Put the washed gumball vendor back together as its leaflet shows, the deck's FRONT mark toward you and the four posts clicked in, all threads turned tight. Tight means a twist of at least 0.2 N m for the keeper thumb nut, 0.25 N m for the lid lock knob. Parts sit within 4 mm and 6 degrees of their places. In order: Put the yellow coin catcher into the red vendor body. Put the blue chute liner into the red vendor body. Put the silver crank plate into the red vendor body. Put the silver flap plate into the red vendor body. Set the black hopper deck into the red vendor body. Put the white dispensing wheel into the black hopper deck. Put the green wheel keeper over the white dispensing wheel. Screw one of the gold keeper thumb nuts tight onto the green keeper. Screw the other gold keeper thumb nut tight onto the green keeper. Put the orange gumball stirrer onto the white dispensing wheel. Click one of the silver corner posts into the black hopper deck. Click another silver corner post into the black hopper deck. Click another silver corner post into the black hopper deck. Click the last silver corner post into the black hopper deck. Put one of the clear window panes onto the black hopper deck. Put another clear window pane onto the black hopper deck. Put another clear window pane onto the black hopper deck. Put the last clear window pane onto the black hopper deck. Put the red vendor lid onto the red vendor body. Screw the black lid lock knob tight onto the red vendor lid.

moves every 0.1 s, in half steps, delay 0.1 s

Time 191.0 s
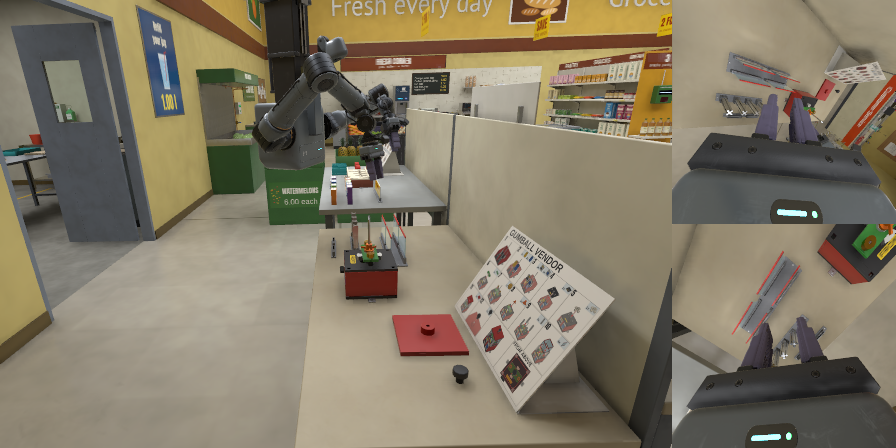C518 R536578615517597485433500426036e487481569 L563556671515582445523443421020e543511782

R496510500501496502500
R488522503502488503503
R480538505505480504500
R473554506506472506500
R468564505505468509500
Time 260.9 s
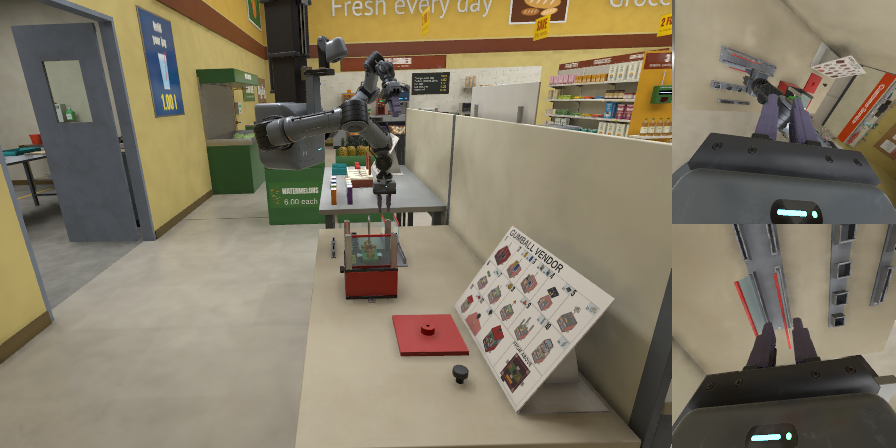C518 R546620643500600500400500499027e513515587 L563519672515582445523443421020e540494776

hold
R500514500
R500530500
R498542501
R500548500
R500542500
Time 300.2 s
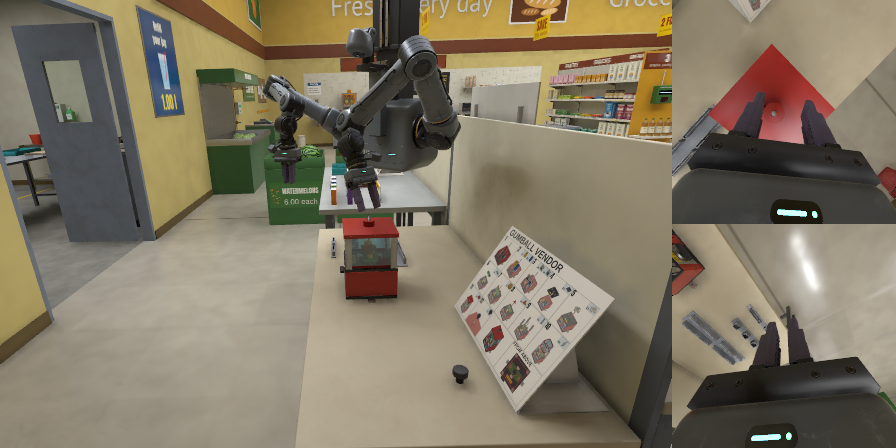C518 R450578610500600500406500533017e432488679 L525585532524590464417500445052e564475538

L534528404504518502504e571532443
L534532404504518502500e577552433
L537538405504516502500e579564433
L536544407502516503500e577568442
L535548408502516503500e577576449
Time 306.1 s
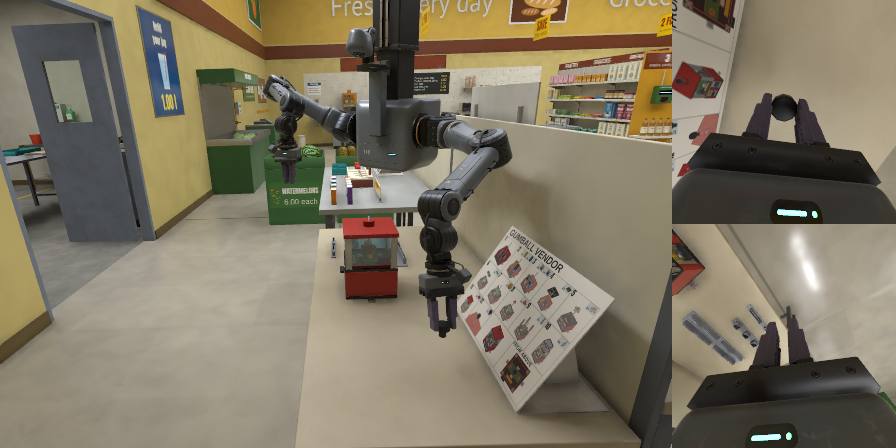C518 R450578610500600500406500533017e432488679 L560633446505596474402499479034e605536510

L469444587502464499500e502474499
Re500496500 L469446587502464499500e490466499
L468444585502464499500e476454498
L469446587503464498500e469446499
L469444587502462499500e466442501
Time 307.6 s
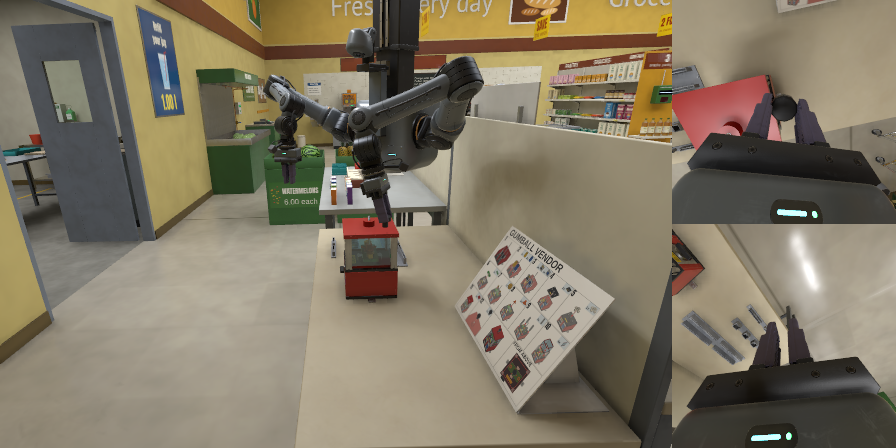C518 R450578610500600500406500533017e433488679 L533587519525596490467499405034e582489521

L466476589502462499500e464482521
L467484584502466499500e464486518
L476494562502474499500e471482522
L484500537502484499500e483488514
L494502517502492499500
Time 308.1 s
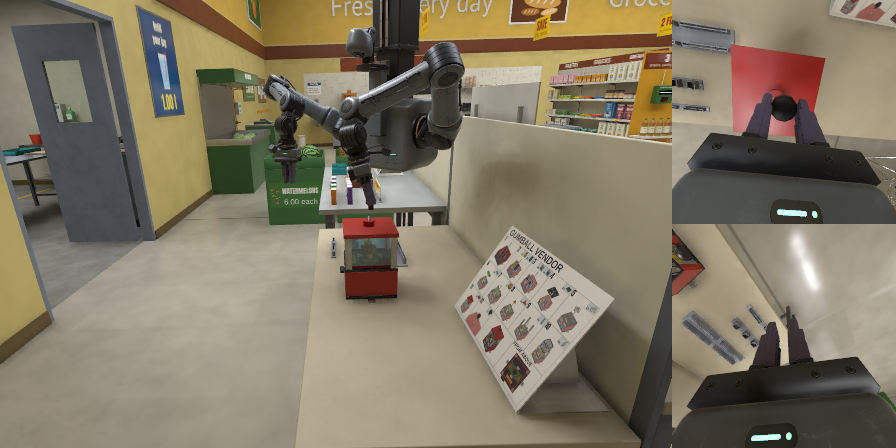C518 R450578610500600500406500533017e433488679 L524581541526597499498499400034e573481529

hold
hold
hold
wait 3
L499502498501500502500
L498506497
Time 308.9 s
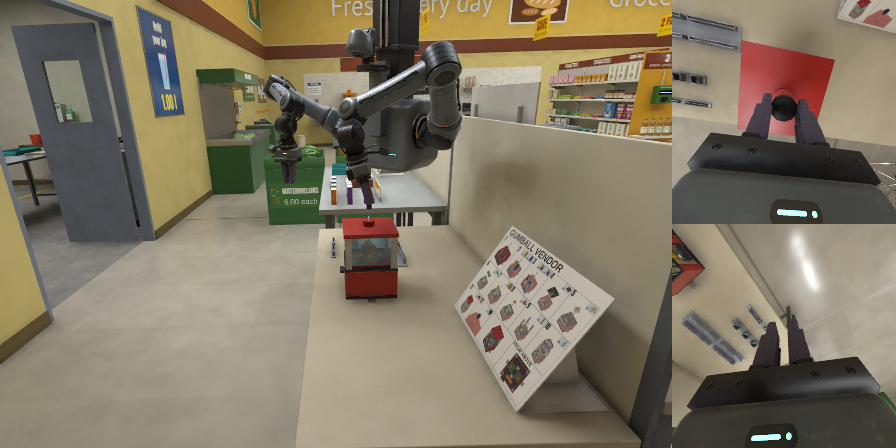C518 R450578610500600500406500533017e433488679 L524581543526596500502500400034e572481530

L499516498
L499524498
L499524498
L500520500
L498520501
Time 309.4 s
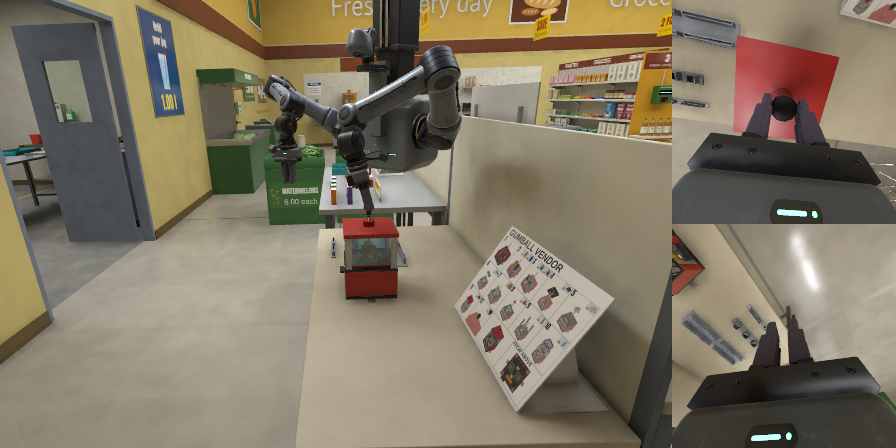C518 R450578610500600500406500533017e433488679 L523587543526597501502500400034e570484527

L498520501
L499514498
L499510498
hold
hold
hold
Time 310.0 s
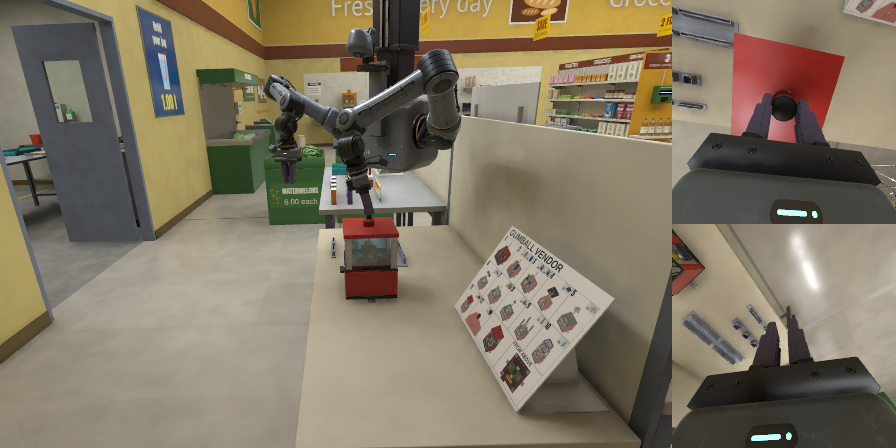C518 R450578610500600500406500533017e433488679 L523589543526597501502500400034e569486527

L499508498
L500508500501502502500
L500508500501510502500
L500508500501522502500
L499508498501528502500e492490509
L499508498500530500500
L499508498501528502500
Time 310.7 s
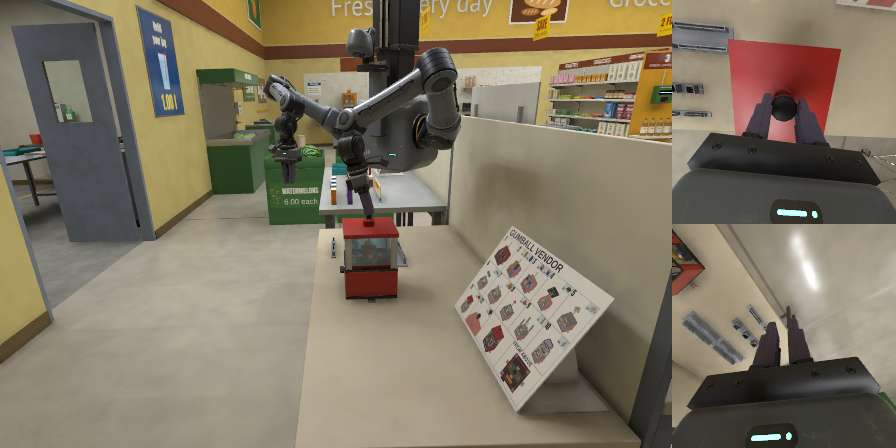C518 R450578610500600500406500533017e433488679 L523589543526597496485500401034e567483529

L499508498501524502510
L500508500500516500505
hold
hold
hold
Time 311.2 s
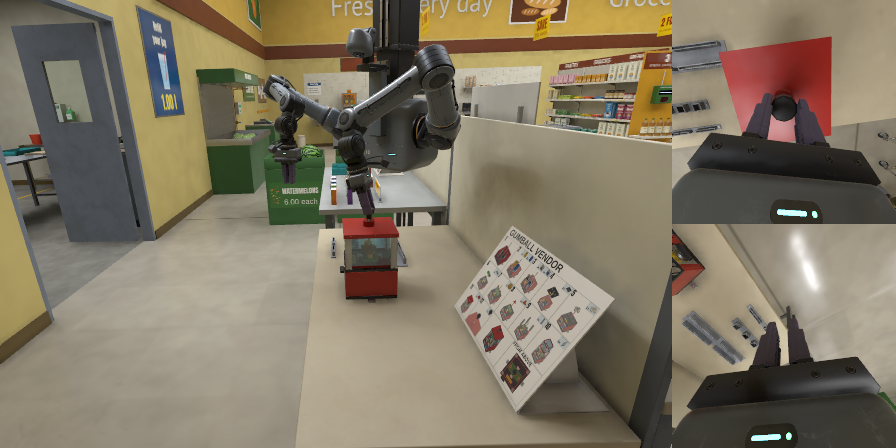C518 R450578610500600500406500533017e433488679 L523589543525597493471500404034e567482530

hold
hold
L503500505
L500500512
L486500515
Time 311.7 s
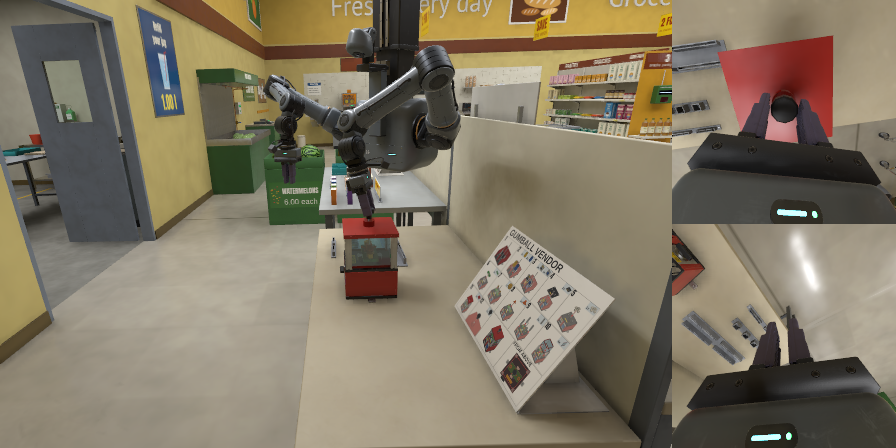C518 R450578610500600500406500533017e433488679 L524591543525597493471500404040e566483529

L471500514
L471500503
L488500486
L527500475
L558498476e555492484
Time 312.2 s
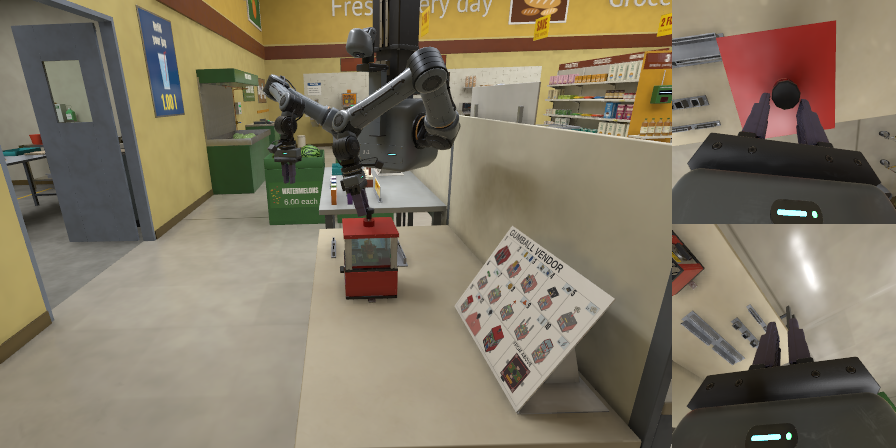C518 R450578610500600500406500533017e433488679 L519591543525597493471501404040e563484530

L550498490
L519498510
L473500525
L442502524
L450502510
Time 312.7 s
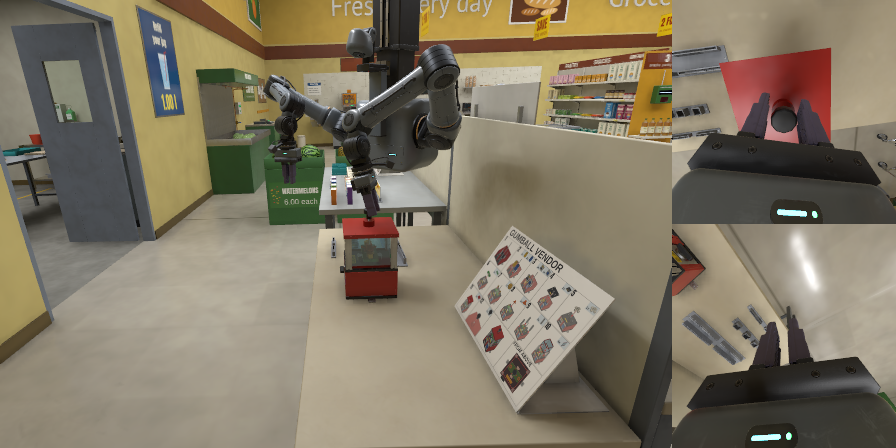C518 R450578609500600500406500533017e433488679 L524590543525597492471500404040e565483530

L481500490
L527500475e529494490
L557500474
L550498490
L519498510
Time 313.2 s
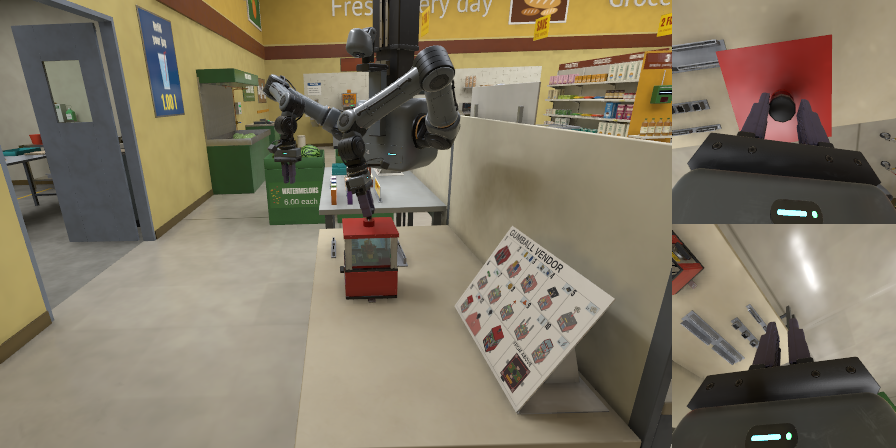C518 R450578610500600500406500533017e433488679 L526591541525597494471501404039e571483528

L473500525
L442502524
L450502510
L481500490
L527500475e530494492
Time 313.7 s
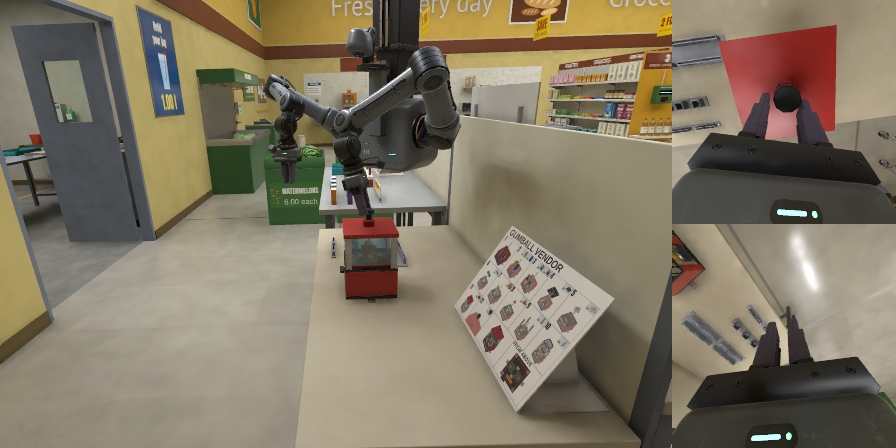C518 R450578610500600500406500533017e433488679 L519591544525597492471500404039e563484530

L557500474e555492484
L550498490e541494488
L519498510e511496498
L473500525e469500511
L442502524e447502519
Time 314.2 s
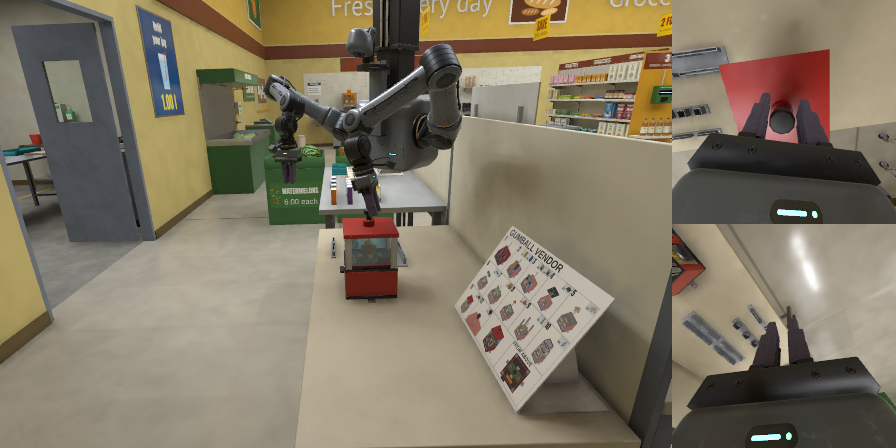C518 R450578609500600500406500533017e433488679 L527590542525597492471500404040e568483529

L450502510
L482500489
L527500475
L557500474
L550500490
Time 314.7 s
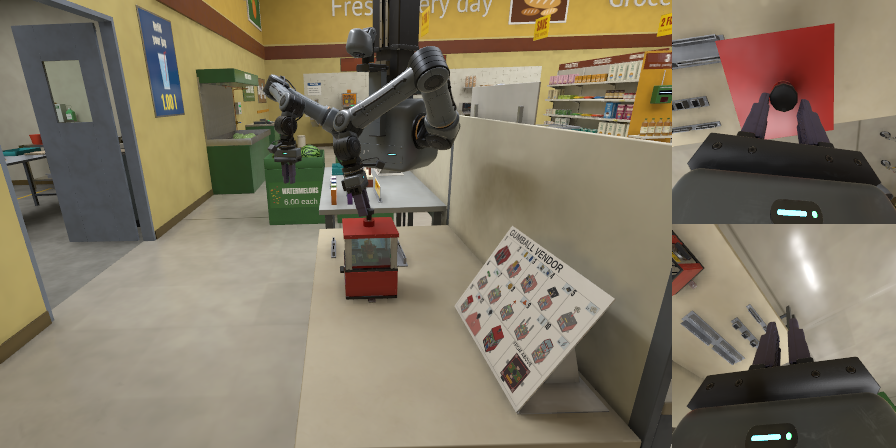C518 R450578610500600500406500533017e433488680 L521591543525597493471501404040e565483530

L519498510
L473500525e470494515
L442500524
L450500510
L481500488
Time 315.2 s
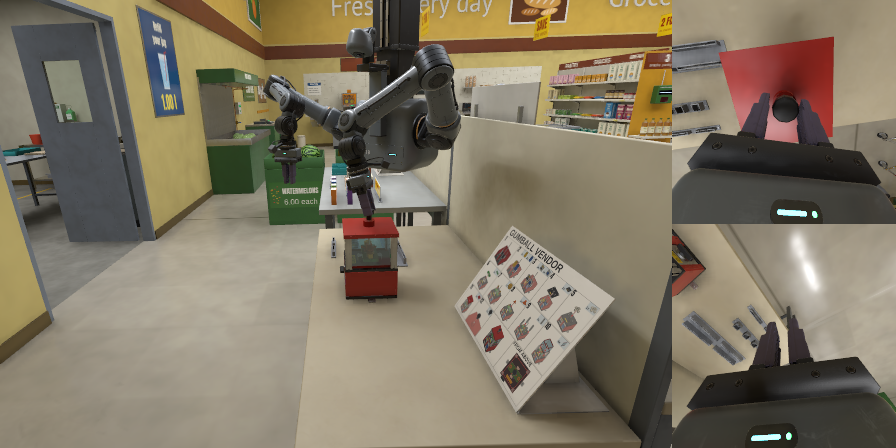C518 R450578609500600500406500533017e433488679 L522590544525597492471500404040e565483530

L527502475
L558500476
L550500490
L519500510
L473500525e470494515
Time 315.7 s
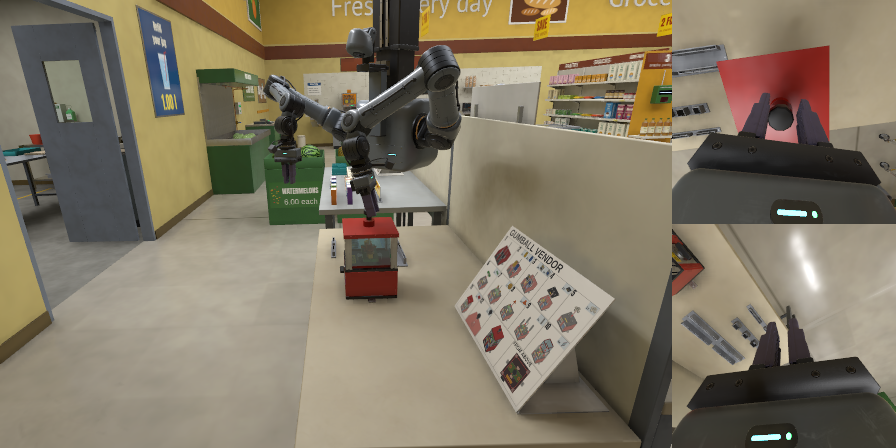C518 R450578610500600500406500533017e433488680 L527591541525597493471501404039e571483528

L442500524
L449500508
L480500489
L527500475
L559500475
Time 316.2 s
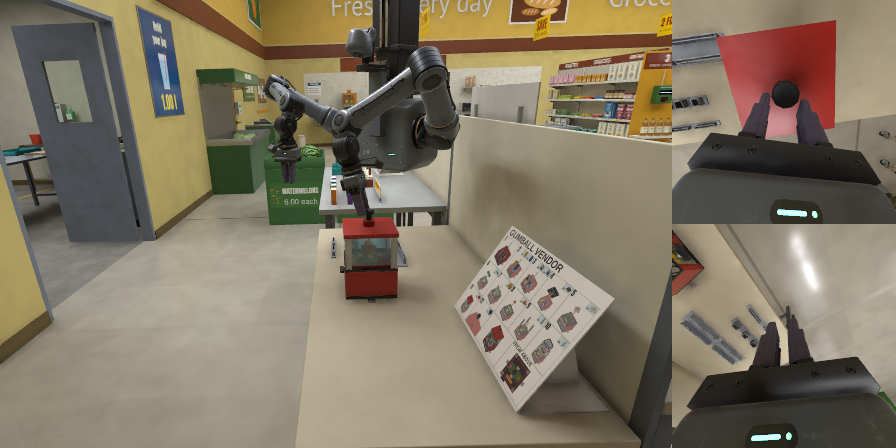C518 R450578610500600500406500533017e433488679 L519591543525597493471501404040e563483531

L550498490
L519498510
L473500525e470494515
L442502524e444498523
L450500510
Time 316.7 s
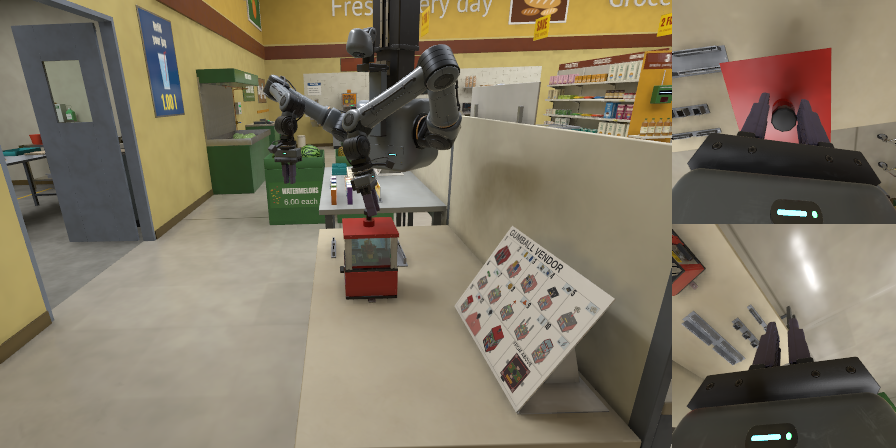C518 R450578609500600500406500533017e433488679 L526590543525597492471500404040e568482529

L481500488
L527500475
L558500476
L550500490
L521500509
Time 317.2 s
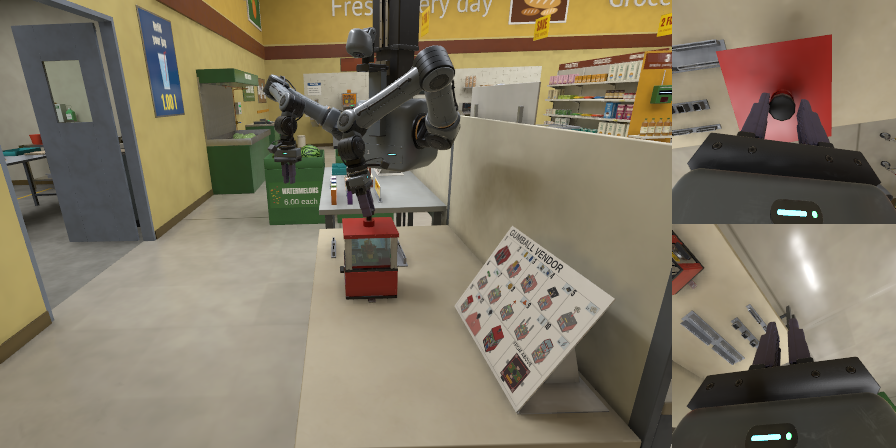C518 R450578610500600500406500533017e433488680 L525591542525597494471501404040e569483529

L489500520
L472500519e472496512
L477500516e479496512
Le493498504
L498500508
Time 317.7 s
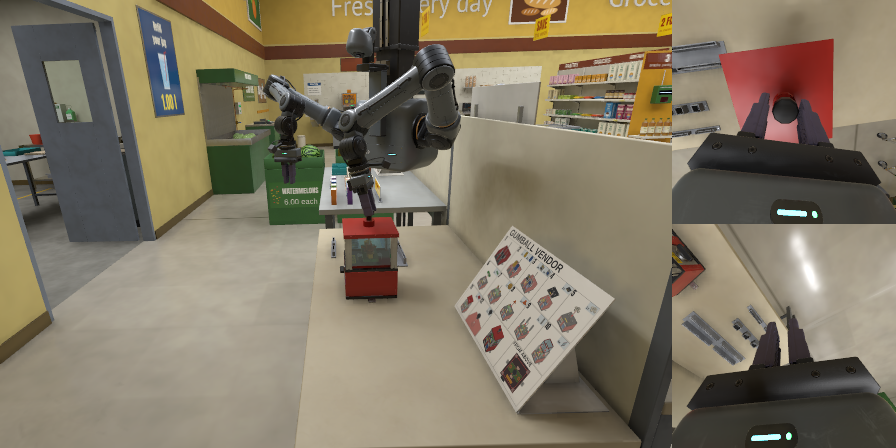C518 R450578609500600500406500533017e433488679 L524591543525596492471499404040e566482530

hold
L496500509
L483500514
L470500515
L473500502
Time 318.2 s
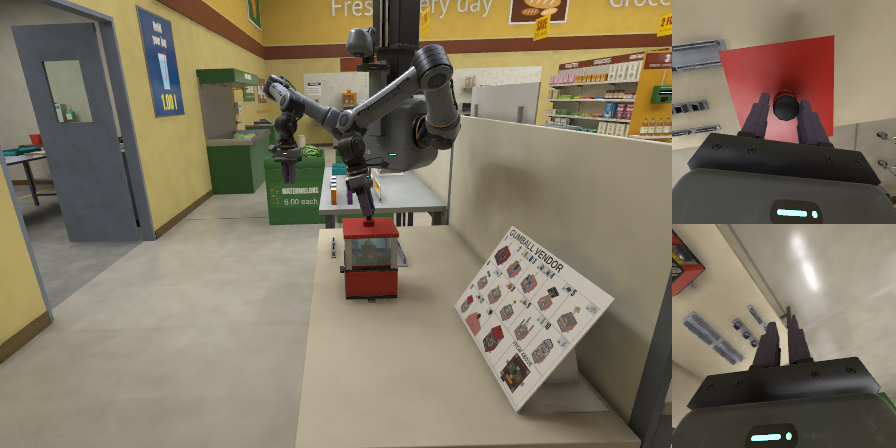C518 R450578609500600500406500533017e433488679 L522591544525597492471499404040e563483531

L489500485
L527500475
L558500476e554494482
L550498490e541492490
L521498509e510494501
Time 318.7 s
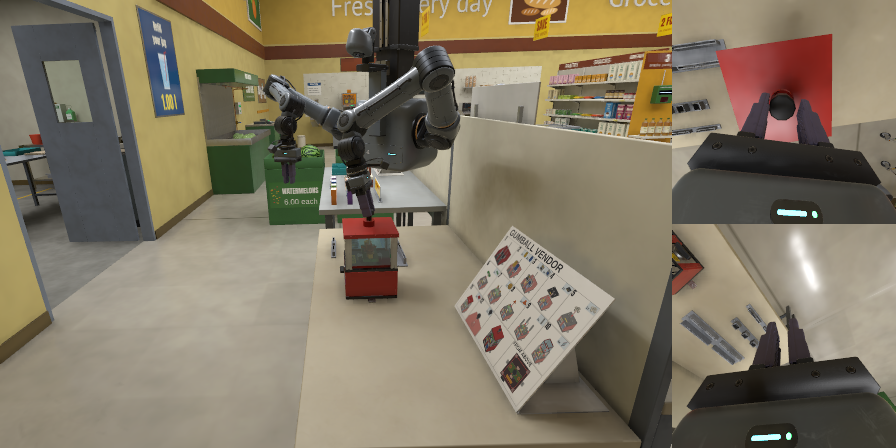C518 R450578610500600500406500533017e433488680 L525591542524597494471501404040e569483529

L473500525
L442500524
L444500511
L476500491
L527500475
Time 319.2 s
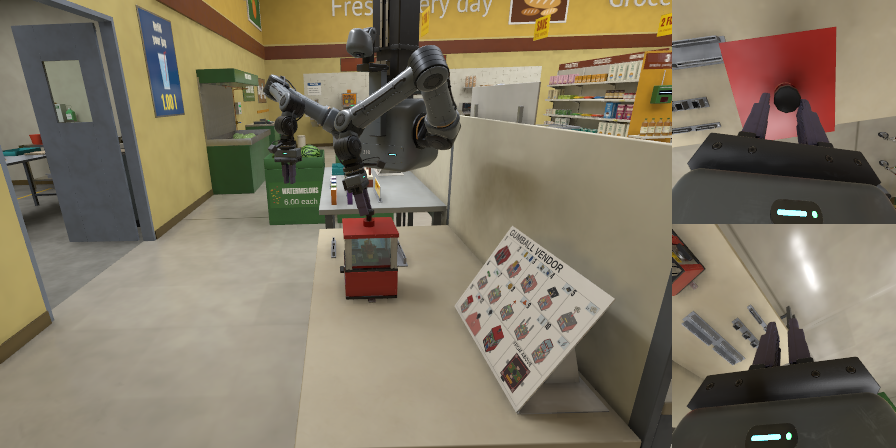C518 R449578610500600500406500533017e433488679 L519590544525597493471500404039e563483531

L559500475
L553500488e542492489
L526502508
L476502523
L440500523
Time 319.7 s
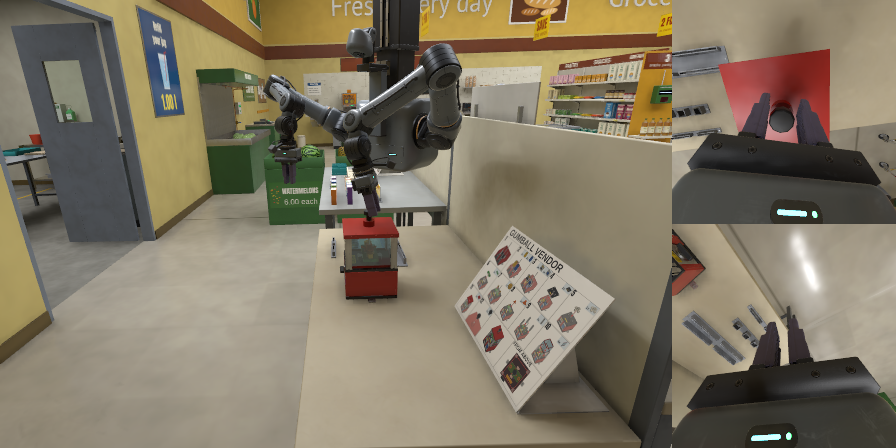C518 R450578609500600500406500533017e433488679 L528591542525597493471501404039e571482528

L443500512
L476500491
L527500475
L559500475e553492483
L555500487
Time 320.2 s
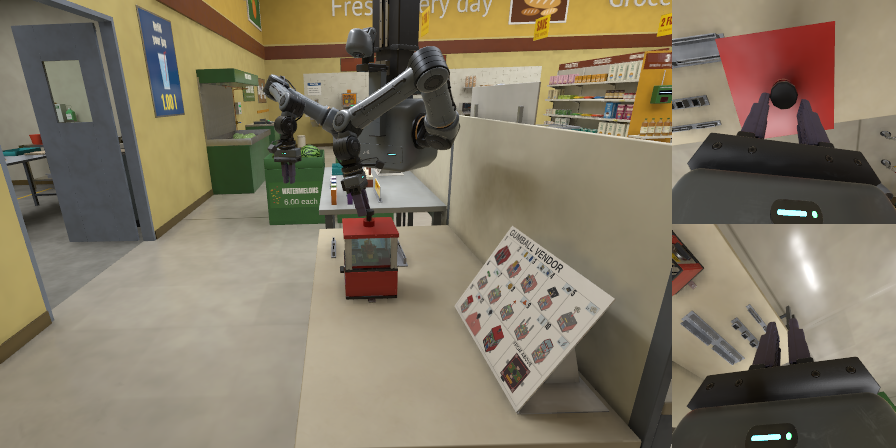C518 R449578610500600500406500533017e433488680 L521590543524597494471501404040e565483530

L529500506
L492500518
L471500517
L471500510
L484502500
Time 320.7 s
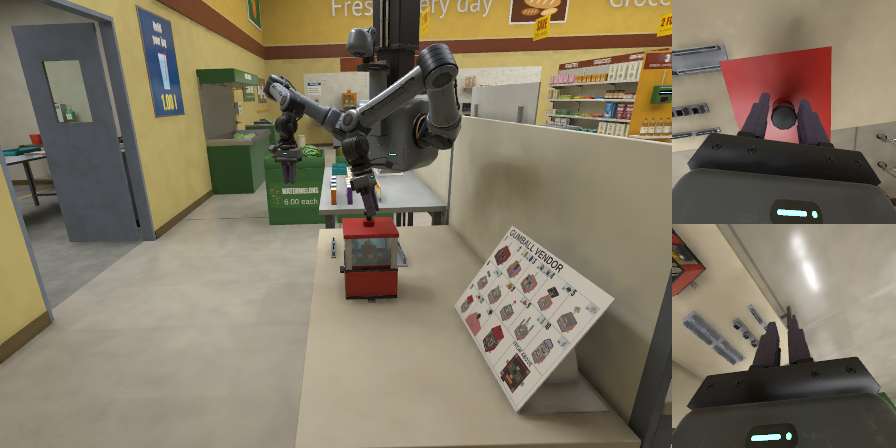C518 R450578609500600500406500533017e433488679 L525590543525596492472500404039e567482530

L494500497501502502461
hold
hold
hold
hold
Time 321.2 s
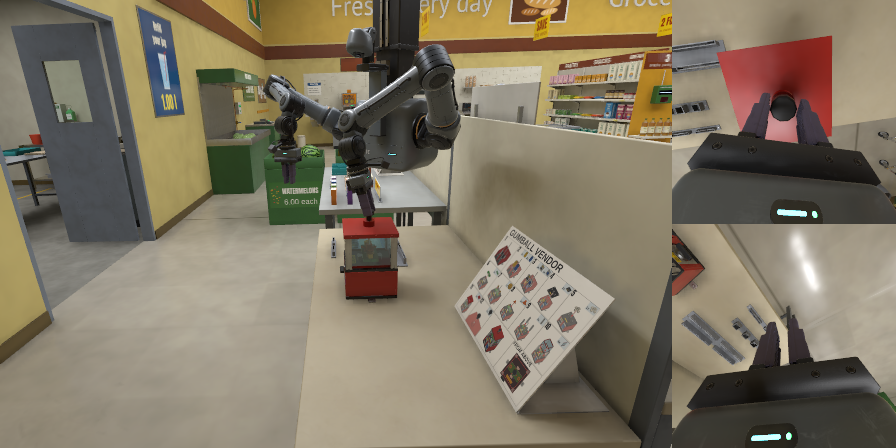C518 R450578610500600500406500533017e433488679 L523590542524597492470500404035e567482530

hold
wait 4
L499500498500512500500
L499500498500526500500
L499500498500536500500
L499500498500540500500e496486514
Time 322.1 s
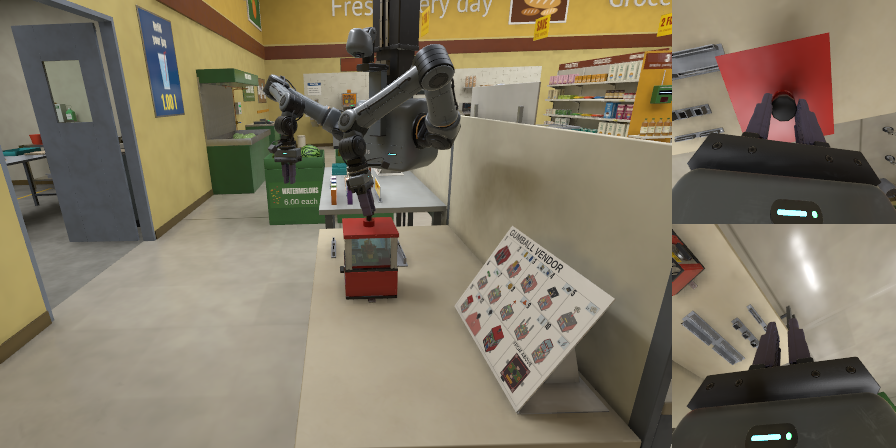C518 R450578610500600500406500533017e433488679 L523590542524597490463500407034e567482530

L499500498500540500500
L499500498500540500500e502500499
L499500498500538500500e506510490
L499500498500534500500
L501500497500522500500
